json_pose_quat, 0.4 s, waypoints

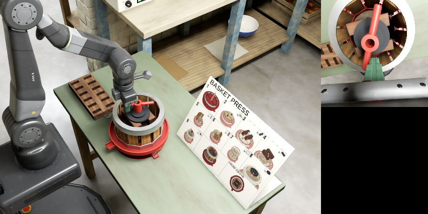R 407 -82 211, 0 0 -100, -14 -99 0, 0. Base. Camera -5 -865 1210, 39 54 -75, 82 -58 1
{"arm": {"position": [0.407, -0.082, 0.211], "rotation": [0.001, 0.997, -0.072, 0.002], "gripper": 0.000}, "base": [0.000, 0.000, 0.000]}

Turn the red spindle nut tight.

{"arm": {"position": [0.462, -0.038, 0.210], "rotation": [-0.001, 0.997, -0.072, 0.000]}}
